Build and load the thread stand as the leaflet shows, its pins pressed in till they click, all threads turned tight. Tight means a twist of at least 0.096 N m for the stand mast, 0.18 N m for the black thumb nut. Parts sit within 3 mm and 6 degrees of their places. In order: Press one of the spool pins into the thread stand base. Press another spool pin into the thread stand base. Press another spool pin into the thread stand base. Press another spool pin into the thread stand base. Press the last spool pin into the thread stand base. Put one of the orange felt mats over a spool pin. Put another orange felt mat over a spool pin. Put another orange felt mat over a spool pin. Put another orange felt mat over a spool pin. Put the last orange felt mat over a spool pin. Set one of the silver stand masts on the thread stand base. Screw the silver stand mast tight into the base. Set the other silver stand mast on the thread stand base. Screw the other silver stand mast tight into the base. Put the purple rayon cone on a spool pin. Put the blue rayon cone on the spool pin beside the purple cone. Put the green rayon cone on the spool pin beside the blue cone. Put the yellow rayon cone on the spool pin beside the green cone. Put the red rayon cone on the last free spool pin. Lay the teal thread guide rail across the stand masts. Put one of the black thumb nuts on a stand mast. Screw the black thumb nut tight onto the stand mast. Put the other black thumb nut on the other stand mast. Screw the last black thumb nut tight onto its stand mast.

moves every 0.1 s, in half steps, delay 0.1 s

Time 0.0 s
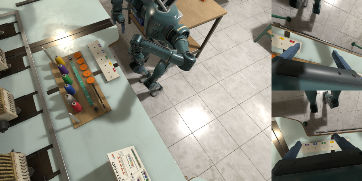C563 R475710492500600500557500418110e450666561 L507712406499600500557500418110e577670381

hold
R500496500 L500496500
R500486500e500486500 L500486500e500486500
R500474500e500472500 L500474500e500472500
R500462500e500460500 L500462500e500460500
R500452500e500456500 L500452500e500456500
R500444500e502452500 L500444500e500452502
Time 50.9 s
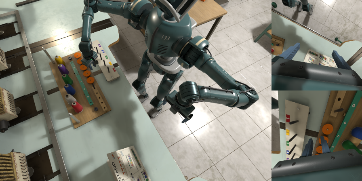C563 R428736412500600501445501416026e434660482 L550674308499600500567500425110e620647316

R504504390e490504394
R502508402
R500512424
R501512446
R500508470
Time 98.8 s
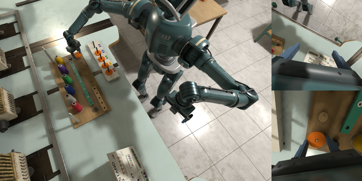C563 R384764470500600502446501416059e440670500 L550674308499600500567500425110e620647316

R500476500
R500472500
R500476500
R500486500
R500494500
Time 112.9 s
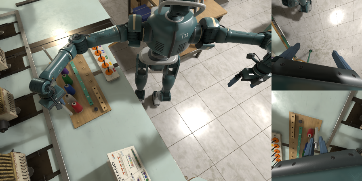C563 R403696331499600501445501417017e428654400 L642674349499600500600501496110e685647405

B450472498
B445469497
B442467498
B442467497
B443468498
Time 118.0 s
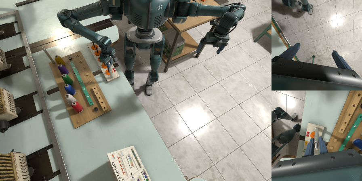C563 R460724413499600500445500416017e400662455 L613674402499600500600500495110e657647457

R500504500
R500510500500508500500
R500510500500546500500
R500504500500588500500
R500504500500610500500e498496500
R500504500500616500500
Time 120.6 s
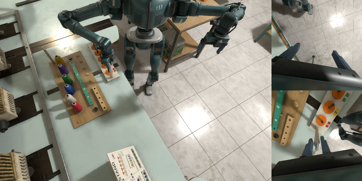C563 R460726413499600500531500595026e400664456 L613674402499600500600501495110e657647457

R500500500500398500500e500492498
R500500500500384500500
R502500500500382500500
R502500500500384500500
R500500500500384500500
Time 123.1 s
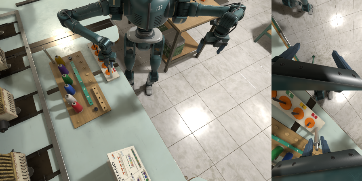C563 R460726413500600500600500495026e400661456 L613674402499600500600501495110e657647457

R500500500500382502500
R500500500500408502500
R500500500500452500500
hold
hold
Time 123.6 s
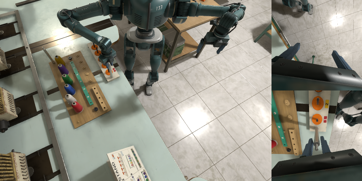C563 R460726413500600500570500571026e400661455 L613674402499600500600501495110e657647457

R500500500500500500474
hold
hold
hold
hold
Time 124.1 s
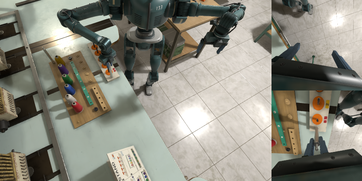C563 R460726413500600500570500571017e400661455 L613674402499600500600501495110e657647457

hold
R500500500500526500500
R500500500500570500500e502496496
R500500500500604500500
R500500500500614500500
R500500500500618500500
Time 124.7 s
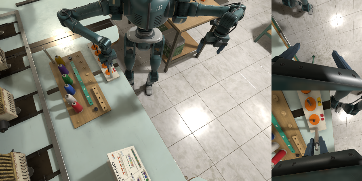C563 R460726413500600500596500527017e400661455 L613674402499600500600501495110e657647457

R500500500500618500500
R500500500500618500500e500496498
R500500500500618500500
R500500500500616500500
R500500500500616500500
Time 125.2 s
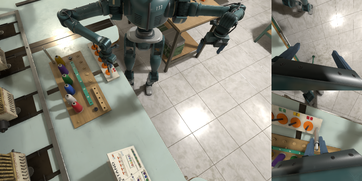C563 R460726413499600500572501430017e400661455 L613674402499600500600501495110e657647457

R500500500500618500500
R500500500500618500500
R500500500500618500500e498494500
R500500500500616500500
R500500500500616500500
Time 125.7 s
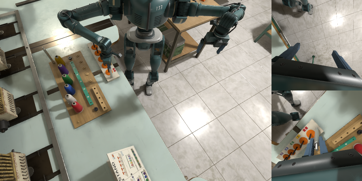C563 R460726413500600500476500403017e400661455 L613674402499600500600501495110e657647457

R500500500500618500500
R500500500500618500500
R500500500500618500500
R500500500500616500500e502498498
R500500500500616500500
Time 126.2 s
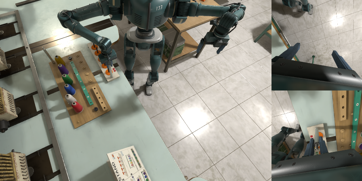C563 R460726413499600500404500472017e400663455 L613674402499600500600500495110e657647457

R500500500500618500500
R500500500500618500500
R500500500500618500500
R500500500500616500500e502500498
R500500500500616500500
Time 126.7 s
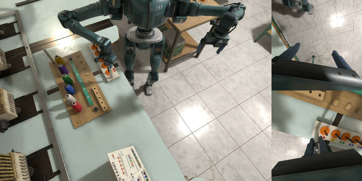C563 R460726413500600500427499569017e400663456 L613674402499600500600500495110e657647457

R500500500500618500500
R500500500500618500500
R500500500500618500500e502498498
R500500500500592500500
R500500500500548500500
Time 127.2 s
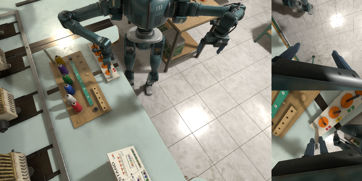C563 R460726413500600500522500598017e400663456 L613673402499600499600500495110e657647457

hold
hold
hold
R500500500500500500510
R500500500500500500509
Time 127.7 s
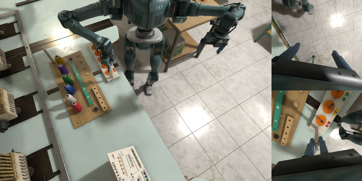C563 R460726413500600500533500594017e400663456 L613674402499600500600500495110e657647457

hold
hold
R500500500500476500500
R500500500500430500500
R500500500500396500500
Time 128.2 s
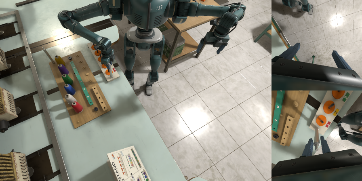C563 R460726413500600500521500598026e400664456 L613674402499600500600501495110e657647457

R500500500500386500500
R500500500500384500500e500492498
R500500500500382500500
R500500500500382500500
R500500500500382500500
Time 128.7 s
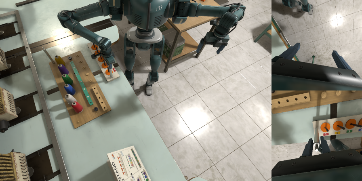C563 R460726413500600500428499569026e400663455 L613674402499600500600500495110e657648456

R500500500500382500500
R500500500500382500500e502496498
R500500500500382500500
R500500500500384500500
R500502500500384500500
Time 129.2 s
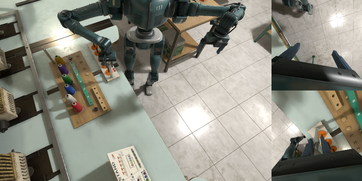C563 R460726413499600500402499482026e400662455 L613673402499600499600501495110e657647457

R500500500500382500500e498492500
R500500500500382500500
R500498500500382500500
R500500500500382500500
R500500500500382500500
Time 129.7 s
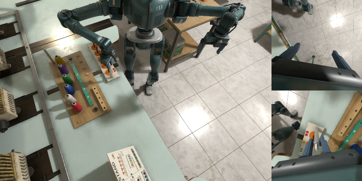C563 R460726413499600500476500403026e400662455 L613674402499600500600501495110e657648457

R500500500500384500500e498492500
R500500500500384500500
R500500500500384500500
R500500500502382500500
R500500500502382500500
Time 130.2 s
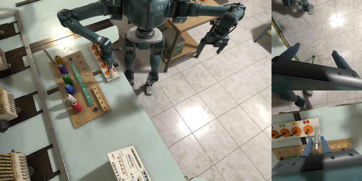C563 R460726413500600500571500430026e400661455 L613674402499600500600501495110e657647457

R500500500500382500500
R500500500500384500500e500494498
R500500500500382500500
R500500500500382500500
R500502500500384500500
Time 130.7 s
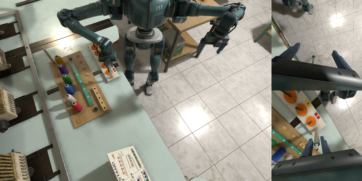C563 R460726413500600500596500527026e400661455 L613674402499600500600501495110e657647457

R500500500500408500500
R500500500500452500500
hold
hold
R500500500500500500474
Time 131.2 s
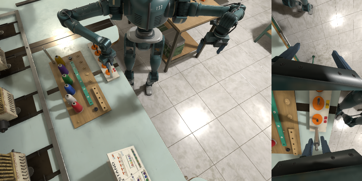C563 R460726413500600500570500571026e400661455 L613674402499600500600501495110e657647457

hold
hold
hold
hold
hold
R500500500500526500500e500494498
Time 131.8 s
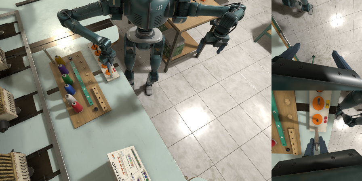C563 R460726413500600500570500571017e400661455 L613674402499600500600501495110e657647457

R500500500500570500500
R500500500500602500500
R500500500500614500500
R500500500500618500500e498498500
R500500500500618500500
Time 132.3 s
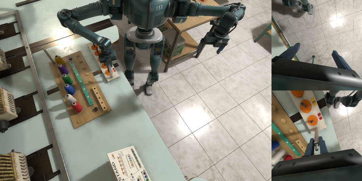C563 R460726413500600500600500507017e400661455 L613674402499600500600500495110e657647457

R500500500500618500500
R500500500500618500500
R500500500500618500500
R500500500500618500500e498496500
R500500500500616500500
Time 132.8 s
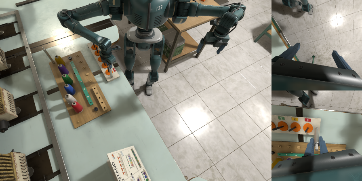C563 R460726413500600500556500417017e400662455 L613674402499600500600501495110e657647457

R500500500500618500500
R500500500500618500500
R500500500500618500500
R500500500500616500500
R500500500500618500500e500500500
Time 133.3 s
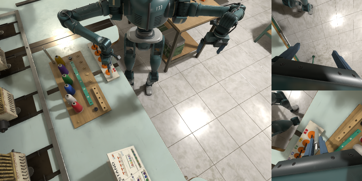C563 R460726413500600500457500410017e400663455 L613674402499600500600501495110e657648457

R500500500500618500500
R500500500500618500500
R500500500500616500500
R500500500500618500500e502500498
R500500500500618500500
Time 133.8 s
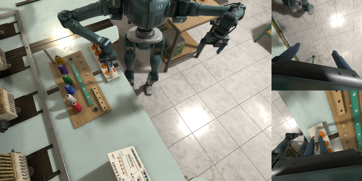C563 R460726413499600500400499492017e400663455 L613674402499600500600500495110e657647457

R500500500500616500500
R500500500500616500500e498496500
R500500500500618500500
R500500500500618500500
R500500500500618500500
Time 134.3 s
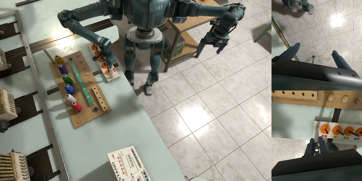C563 R460726413499600500443499582017e400663455 L613674402499600500600501495110e657648456

R500500500500616500500
R500500500500618500500
R500500500500592500500
R500500500500548500500
R500500500500514500500
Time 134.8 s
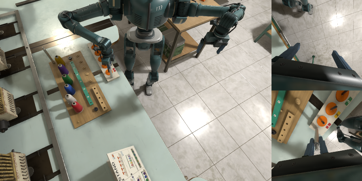C563 R460726413499600500531500595017e400664456 L613674402499600500600500495110e657648456

hold
hold
R500500500500500500510
R500500500500500500509
hold
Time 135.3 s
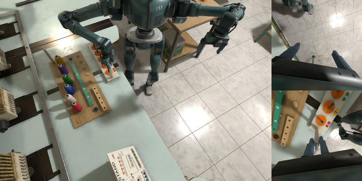C563 R460726413499600500533500594026e400664456 L613674402499600500600500495110e657648456

hold
R500500500500474500500e502494498
R500500500500430500500
R500500500500398500500
R500500500500386500500
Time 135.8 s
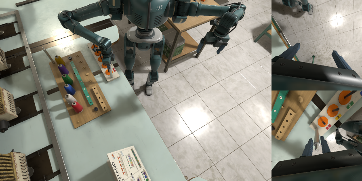C563 R460726413499600500492500600026e400664456 L613674402499600500600501495110e657647457

R500500500500382500500e500492498
R500500500500382500500
R500500500500382500500
R500498500500382500500
R500500500500382500500
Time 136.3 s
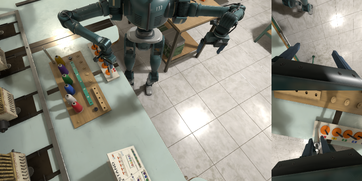C563 R460726413499600500410499543026e400663455 L613674402499600500600501495110e657648456

R500500500500384500500e500496500
R500500500500384500500
R500500500500382500500
R500502500500382500500
R500500500500382500500e502496498
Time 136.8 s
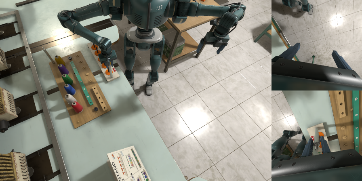C563 R460726413499600500417500444026e400663455 L613674402499600500600500495110e657647457

R500500500500382500500
R500500500500382500500
R500500500500382500500
R500500500500384500500e500492498
R500500500500382500500
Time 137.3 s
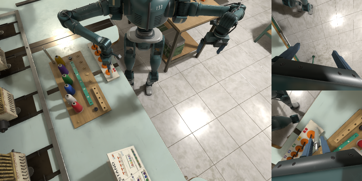C563 R460726413499600500497500400026e400662455 L613674402499600500600500495110e657647457

R500498498500384500500
R500498500500384500500
R500500500500382500500
R500500500500382500500e500494498
R500500500502382500500
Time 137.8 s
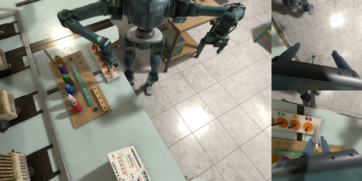C563 R460726413500600500590500456026e400661455 L613674402499600500600500495110e657648457

R500500500500384500500
R500502500500384500500
R500500500500384500500
R500500500500382500500e500494496
R500500500500408500500
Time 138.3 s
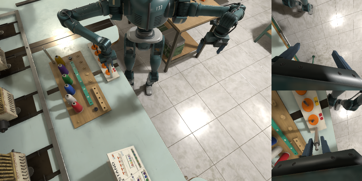C563 R460726413500600500584500555026e400661455 L613674402499600500600500495110e657647457

R500500500500452500500
hold
hold
R500500500500500502474
hold
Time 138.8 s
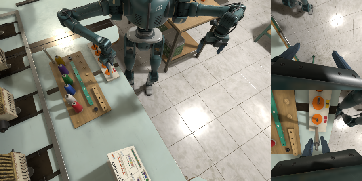C563 R460726413500600501570500571025e400661455 L613674402499600500600500495110e657647457

R500500500500500500500
hold
hold
hold
R500500500500524500500
R500500500500564500500
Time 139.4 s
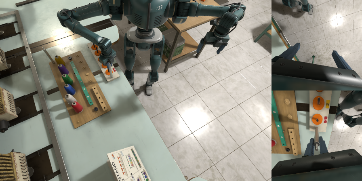C563 R460726413499600501571500571017e400661455 L613674402499600500600501495110e657647457

R500500500500596500500
R500500500500608500500
R500500500498610500500e498498502
R500500500498610500500
R500500500500610500500
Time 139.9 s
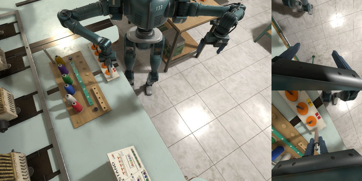C563 R460726413499600501600501502017e400661455 L613674402499600500600501495110e657647457

R500500500500608500500
R500500500498608500500
R500500500498610500500e500496500
R500500500500610500500
R500500500500610500500
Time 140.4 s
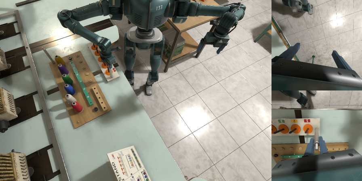C563 R460726413500600500550500413017e400661455 L613674402499600500600500495110e657647457

R500500500500608500500
R500500500500610502500
R500500500500610502500
R500500500500610502500e500500498
R500500500500610502500
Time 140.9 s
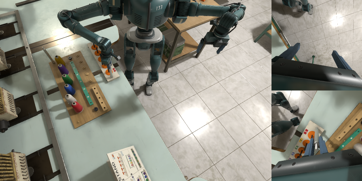C563 R460727413500600500456500410017e400663456 L613674402499600500600500495110e657647457

R500500500500610502500
R500500500500610500500e502500498
R500500500500608500500
R500500500500610502500
R500500500500610500500
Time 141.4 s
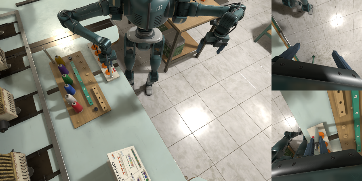C563 R460727413500600500401500485017e400663455 L613674402499600500600501495110e657647457

R500500500500606500500e502500498
R500500498500600500500
R500500498500596500500
R500500500500598500500
R500500502502596500500
